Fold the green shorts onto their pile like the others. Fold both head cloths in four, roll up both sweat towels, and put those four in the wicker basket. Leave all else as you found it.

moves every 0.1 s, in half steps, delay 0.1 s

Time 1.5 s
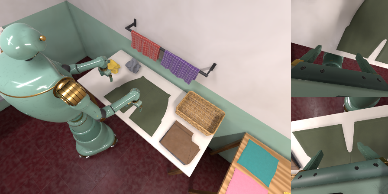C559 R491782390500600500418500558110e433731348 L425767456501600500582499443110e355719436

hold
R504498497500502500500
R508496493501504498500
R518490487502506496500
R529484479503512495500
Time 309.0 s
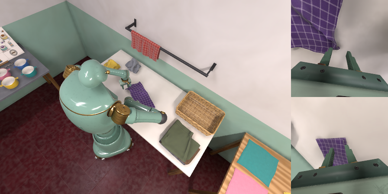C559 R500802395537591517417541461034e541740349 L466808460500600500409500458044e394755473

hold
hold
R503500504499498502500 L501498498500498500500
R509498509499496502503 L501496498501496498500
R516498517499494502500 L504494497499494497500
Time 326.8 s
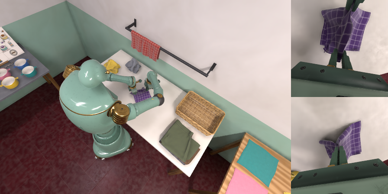C559 R519797446484599494534500406003e535726379 L491796437517598506533500406014e415759458

hold
L500500500
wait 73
R500494500 L500494500
R500488500 L500488500
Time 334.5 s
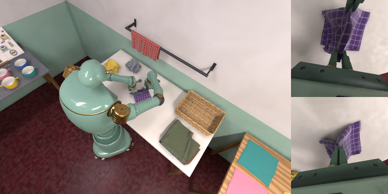C559 R518797446484599494534500406003e535726379 L491796437517598506533500406014e415759458

R500480500e504482500 L498480499
R498472499 L498472499
R498468499 L500468500
R500468500 L501468498
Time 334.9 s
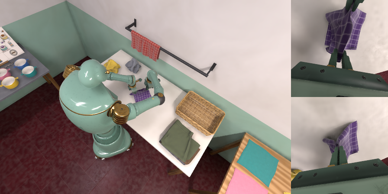C559 R518793446484599494534500406003e536723379 L491792437517598506533500406014e416757459

R500466500 L500468500
R499466497 L500468500e512486508
R498468499 L500468500e512486508
R500472500 L498470499e511484510
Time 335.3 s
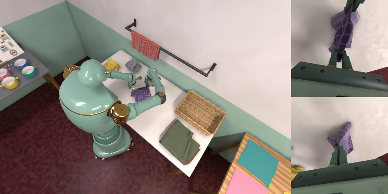C559 R518785446484599495534500406003e538718378 L491784437517598505533500406014e419753462

R500476500 L500476500e509484509
R498486499 L500486500e506490505
R498492499 Le504496502
hold
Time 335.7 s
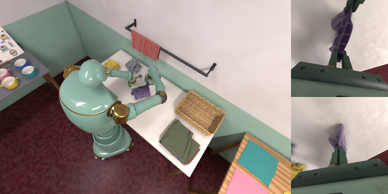C559 R518781446484599494534500406003e539716378 L491780437517598506533500406014e420751463

L499498497
hold
hold
hold
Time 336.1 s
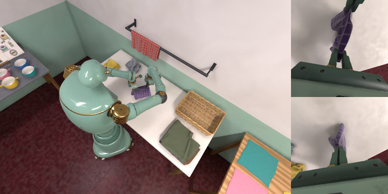C559 R518781446484599494534500406003e539716378 L491780437517598506533500406014e420751463

hold
hold
hold
hold
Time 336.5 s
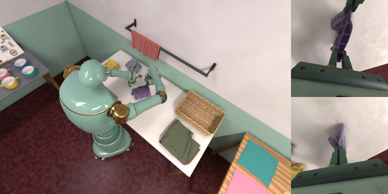C559 R518781446484599494534500406003e539716378 L491780437517598505533500406014e420751463

hold
hold
R500500500502502501500 L499500502502502501500
R500498500502504501500 L497498505502504501500
R501498498504508502500 L496498507504508502500
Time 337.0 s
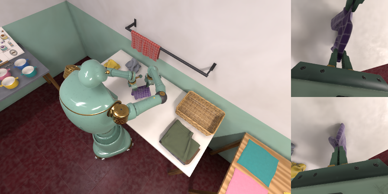C559 R519781446484599495533501406003e539716378 L491780437516598506532500405014e420751463

R498498499506512501500 L496498512506512501500
R497498501510516503500 L496498516510516503500
R499496502512520504500 L494496521510520503500
R499496502512522504500 L495496524511522501500
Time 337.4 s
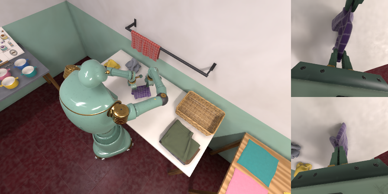C559 R518781446482598503523507403003e540717375 L490780440515598510522506403014e420750464

R499498502513522502500 L495496527513522502500
R500498504513520502500 L495498527513520502500e493502501
R499496506513520500500 L497498528513520500500
R498496508513522500500 L496498529516520499500
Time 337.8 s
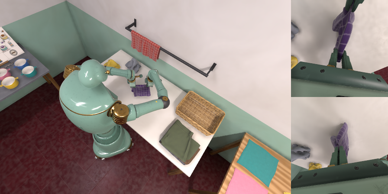C559 R519780447482597515506516401003e543718370 L490779446517597516506515401014e418750466

R496498507513520500500 L496498529516520499500
R497498510516520499500 L498496530513520500500
R496496512516520499500 L498498530513520500500
R496496512514520498500 L498498530514520498500
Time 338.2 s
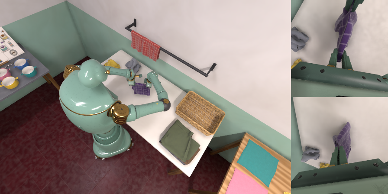C559 R518780450487595530489528405003e544719364 L489779454521595525488528405014e414751467

R496498512514520498500 L500498531514520498500
R495498513514520498500 L500498531515520496500
R495496513515520496500 L500498531516520495500
R494496512516518495500 L502498532514520494500
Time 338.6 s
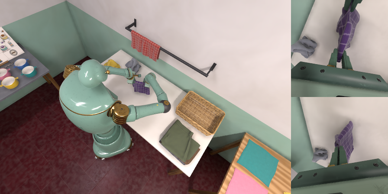C559 R517779453494591541475539411003e545721362 L489778461527591532475539411014e410751469

R494498512516518495500 L502498532514520494497
R495500513516520495500 L502498532516518495500
R497498514514520494500 L502498532514518494500
R497498514514518494500 L504498531514520494500
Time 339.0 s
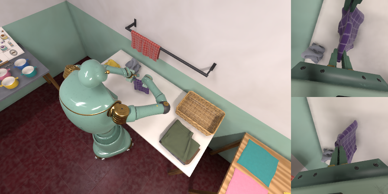C559 R516779456505585552464550421003e544724362 L490778468536585537464550421014e404751473

R497498514515518492500 L506498532515520492500
R497496514515518492500 L507496530513518491500
R497498514515518492500e491514513 L507496530514518489500
R499498515516518490500 L507498530514518489500
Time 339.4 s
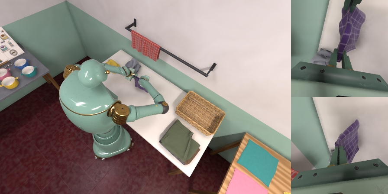C559 R516779459517578560457561433003e542728364 L492778475547578541457561433014e398749476

R499498515514516489500 L508498529513516491497
R501498512511514492500 L508498524511514492497
R502498510508512493500 L507498517508512493500
R501500507507508495500 L505498512507508495497
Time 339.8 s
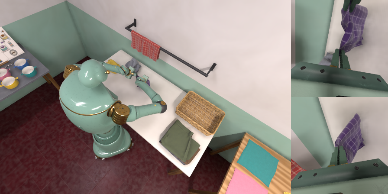C559 R516778463529571564455569444003e540732367 L494778481556572541454569444006e393748479

R498500504 L503498508
R500498500501502498500
R500498500 L500500500501500498500
hold
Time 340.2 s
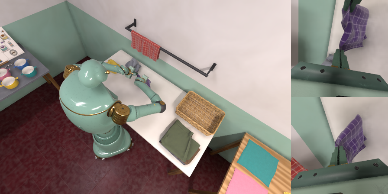C559 R516778463532570564455571446003e539732368 L494778482558570542454571446002e393748479

hold
hold
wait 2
R499498497
hold
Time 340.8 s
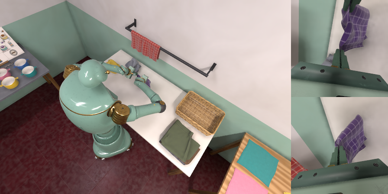C559 R516778463532570564455571446003e539733368 L494778482558570542454571446002e393748479

R501500498
hold
hold
hold
R498498499 B499499500
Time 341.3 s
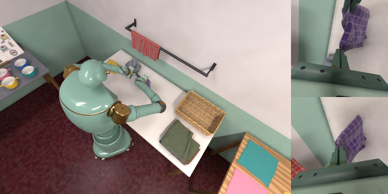C559 R516779463532570564455571446003e539733368 L494778482558570542454571446002e393748479

B497496500
B494492500
B490487500
B486482500
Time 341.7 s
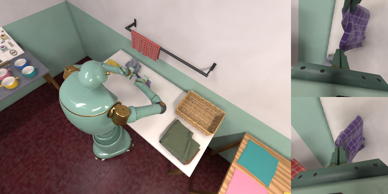C559 R517779460532570564455571446003e539733365 L495778479558570542454571446002e393748477

B482478500
B479474500
B477470500
B475467500
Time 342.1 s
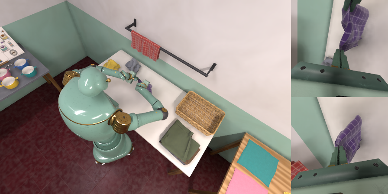C559 R520779447532570564455571446003e542733353 L497778466558570542455571446002e396748465

B472464500
B470462500
B469461500
B468459500
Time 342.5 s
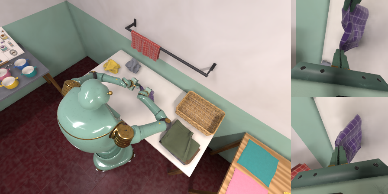C559 R525778424532570564455571446003e547733329 L503778443558570542455571446002e401748440

B468458500
B468459500
B469460500
B470461501
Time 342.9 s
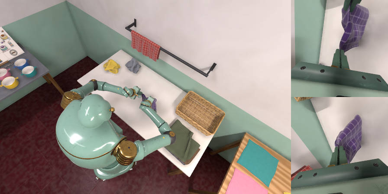C559 R530778401532570564455571446003e552733306 L508778420558570542455571446002e406748417

B471463501
B472465500
B475468500
B478471500
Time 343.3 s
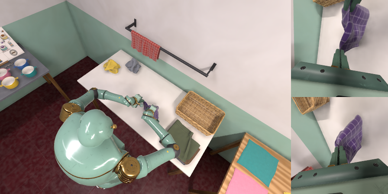C559 R534778382531570564455571446003e557733287 L512777401558570542455571446002e410748398

B480475500
B483479500
B487483500
B491488500
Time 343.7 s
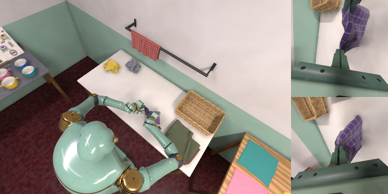C559 R536778370531570564455571446003e559733275 L514777389558570542455571446002e413748386

B494493500
hold
hold
hold
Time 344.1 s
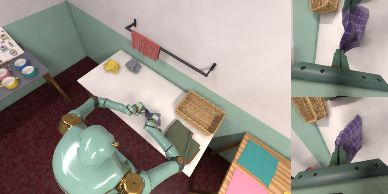C559 R537778368531570564455571446003e560733273 L514778387558570542455571446002e413748384

hold
hold
hold
hold
hold
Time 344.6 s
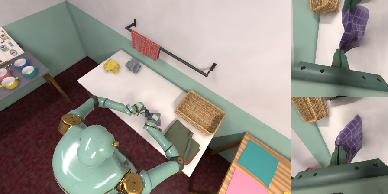C559 R537779368531570564455571446003e559733273 L515778387558570542455571446002e413748384

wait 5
R497498496 L497498496
R495494493499500502500 L495494493499500502500
R491492491496500503500 L491492491496500503500
R490490488496500504500 L488488487496500504500
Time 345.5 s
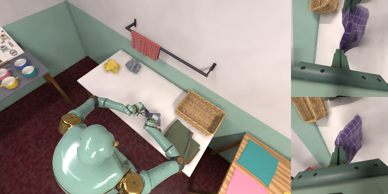C559 R536778367531571564454570445003e560732272 L514777386558570542454570445002e413748384

R488488485496500504500 L488488485496500504500
R486486484496500504500 L487488482494500504500
R486486484494500504500 L486488484493500505500
R486486484494500504500 L486486484495500506500
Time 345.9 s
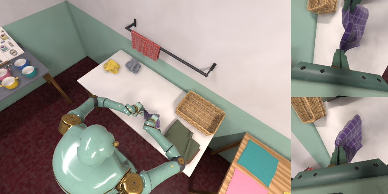C559 R533775364528574561452566442003e561730272 L511775383555574538452566442002e413747385

R488488485496500504500 L488488485496500504500
R488490487496500504500 L489488486496500504500
R491492491496502503500 L490492488
R494494495497502501500 L496494491497500501500
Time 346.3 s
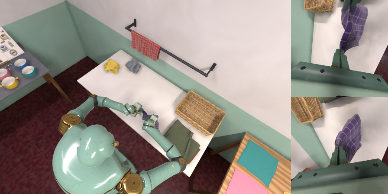C559 R531773361526577558450563440003e561729272 L508772380553577536450562440002e413746385

R496496496499500502500 L497496496
L498498499499500502500
hold
hold
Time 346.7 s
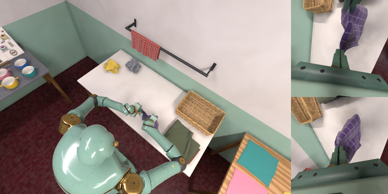C559 R530772360526577558449562440003e561729272 L508772379552578535449561440002e413746385

hold
hold
B501502500
B504507500
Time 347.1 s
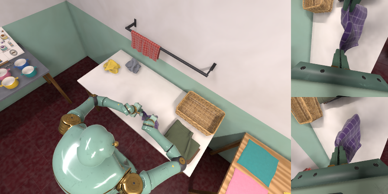C559 R530772360526577558449562440003e561729272 L508772379552578535449561440002e413746386

B507512500
B509516500
B512521500
B515526500
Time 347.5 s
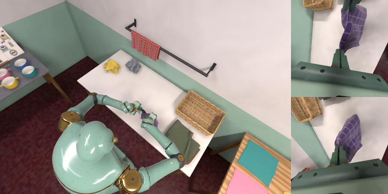C559 R528772367526577558449562440003e558729280 L505772385552578535449561440002e410746393

B517531500
B520535500
B522538499
B523540499
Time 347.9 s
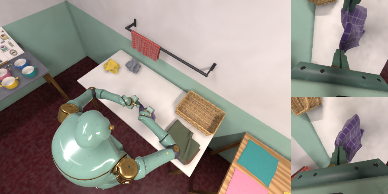C559 R522772382526577558449562440003e552729296 L499772401552578535449561440002e404746410

B524543500
B526545500
B527547500
B527548500
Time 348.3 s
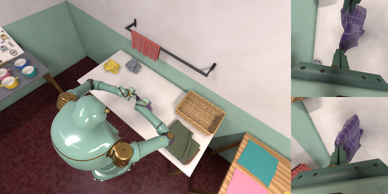C559 R515772400526577558449562440003e546729312 L493772419552578535449561440002e398746425

B527547499
B527547500
B526547500
B526545500
